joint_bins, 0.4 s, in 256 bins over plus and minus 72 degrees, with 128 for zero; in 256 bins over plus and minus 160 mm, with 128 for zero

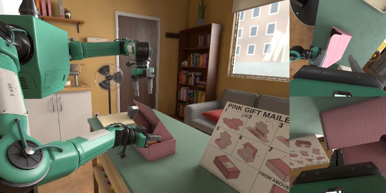R joints 38 43 -80 110 -38 -44 95, 591 -104 102, 89 38 -24, -39 92 2, 2. L joints 97 24 -97 105 91 -83 25, 539 29 284, 6 -2 -100, 82 57 4, 74. Torso joints 725. Base. Camera 476 -792 436, 8 98 -21, 100 -8 1

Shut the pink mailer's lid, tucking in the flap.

128 128 128 128 128 128 128 0 123 122 125 112 130 129 105 171 127 128 128 128
